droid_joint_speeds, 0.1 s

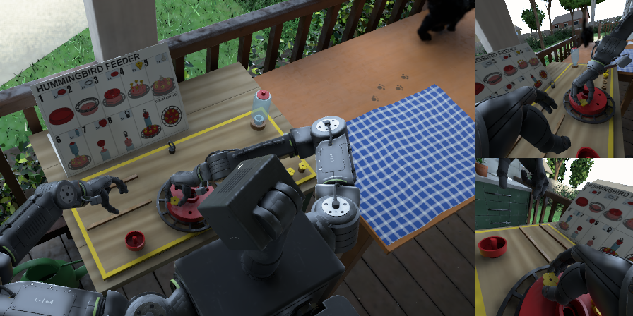R joints 72 43 -101 112 45 -34 68, 461 -27 67, -16 35 -92, 89 46 2, 21, tips 12 22 104, 20 55 105, 5 55 106, -8 35 47, -18 35 42. L joints 97 58 -113 108 120 -33 -1, 470 128 173, -32 -39 -87, -77 64 0, 50, tips 13 -8 104, 20 -71 105, 5 -70 105, -8 -34 55, -18 -33 50. Torso joints 759. Base. Camera -196 277 1281, 47 -36 -81, -51 -85 8

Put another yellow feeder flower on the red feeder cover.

[-0.02, 0.00, 0.00, -0.02, -0.02, 0.01, 0.00, 0.92, -0.007, -0.017, 0.004, 0.000, 0.000, 0.000, 0.000, 0.000, 0.000, 0.000, 0.000, 0.000, 0.000, 0.000, 0.000, 0.00, 0.00, 0.00, 0.00, 0.00, 0.00, 0.00, 0.38, 0.000, 0.000, 0.000, 0.000, 0.000, 0.000, 0.000, 0.000, 0.000, 0.000, 0.000, 0.000, 0.000, 0.000, 0.000, 0.000, 0.000, 0.000, 0.00]
